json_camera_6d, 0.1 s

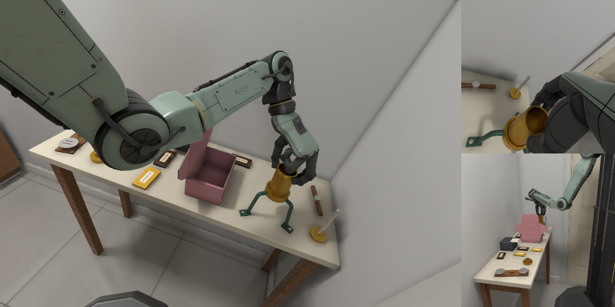R 157 45 579, -18 76 62, 69 55 -47, 49, tips 13 22 148, 32 90 150, 8 91 150, -14 51 67. Base. Camera 555, 18 -76 -62
{"arm": {"position": [0.157, 0.045, 0.579], "rotation": [0.700, -0.346, 0.624, 0.692, 0.546, -0.473], "gripper": 0.049, "thumb": [0.013, 0.022, 0.148], "index": [0.032, 0.090, 0.150], "middle": [0.008, 0.091, 0.150], "ring": [-0.014, 0.051, 0.067]}, "base": [0.000, 0.000, 0.000]}

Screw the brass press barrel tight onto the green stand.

{"arm": {"position": [0.157, 0.044, 0.577], "rotation": [0.709, -0.339, 0.619, 0.683, 0.552, -0.479], "gripper": 0.034, "thumb": [0.026, 0.052, 0.141], "index": [0.030, 0.076, 0.147], "middle": [0.007, 0.078, 0.146], "ring": [-0.014, 0.051, 0.067]}, "base": [0.000, 0.000, -0.001]}
